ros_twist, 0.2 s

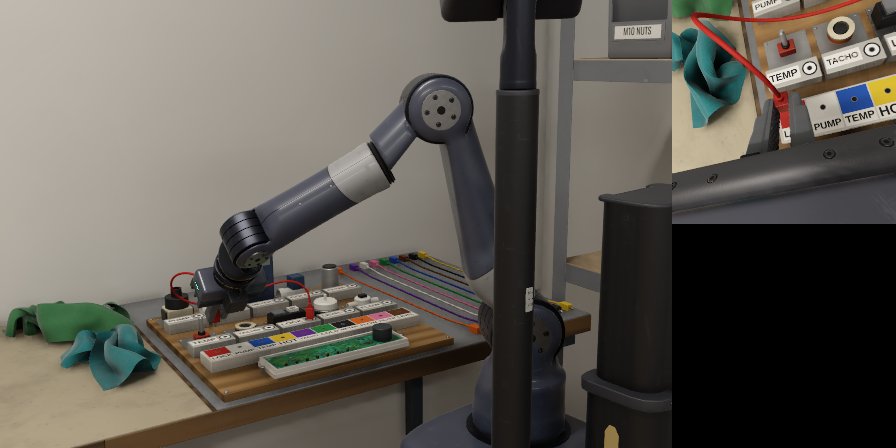R 441 331 112, 70 -8 -71, -12 -99 0, 13. Base. Camera -724 911 547, 79 -57 -22, -59 -81 -3

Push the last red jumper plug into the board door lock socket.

twist: {linear: {x: 0.002, y: 0.002, z: -0.094}, angular: {x: 0.00, y: -0.04, z: -0.01}}
gripper: {position: 0.000}
cmd_vel: {linear: {x: 0.000, y: 0.000}, angular: {z: 0.00}}
